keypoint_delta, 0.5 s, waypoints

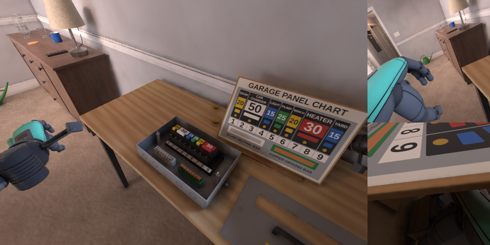R 536 522 447, 4 91 42, -69 -28 67, 96, tips 15 -9 124, 24 102 126, 7 102 125, -10 40 66, -22 39 60. L -384 358 322, -20 84 51, 70 48 -53, 48, tips 15 -15 124, 24 -78 125, 6 -78 125, -10 -40 66, -21 -39 60. Base. Camera 554, 0 67 75, 100 0 0

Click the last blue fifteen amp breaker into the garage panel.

R498500500476490523525509476t500516500i500489500m500486500r500500499l501501499 L500500499497498503503502498t500501500i500501500m500500500r500500500l500500499 B500500500
